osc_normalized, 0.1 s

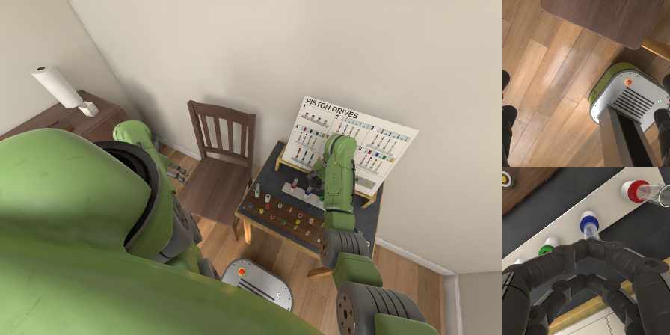R 561 -40 114, 0 1 -100, 55 83 1, 0, tips 19 -2 144, 18 5 146, -18 5 148, -18 -6 148. L 256 504 185, 1 0 -100, 51 -86 0, 126, tips 18 74 147, 18 -74 147, -18 -74 147, -18 74 147. Base. Camera 90 34 823, 49 26 -83, 47 -88 0

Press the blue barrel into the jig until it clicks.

[-0.003, -0.001, -0.009, 0.000, 0.000, 0.000, 0.99, 0.000, 0.000, 0.000, 0.000, 0.000, 0.000, 0.000, 0.000, 0.000, 0.000, 0.000, 0.000, 0.000, 0.000, 0.000, 0.000, 0.000, 0.000, -1.00, 0.000, 0.000, 0.000, 0.000, 0.000, 0.000, 0.000, 0.000, 0.000, 0.000, 0.000, 0.000, 0.000, 0.000, 0.000]
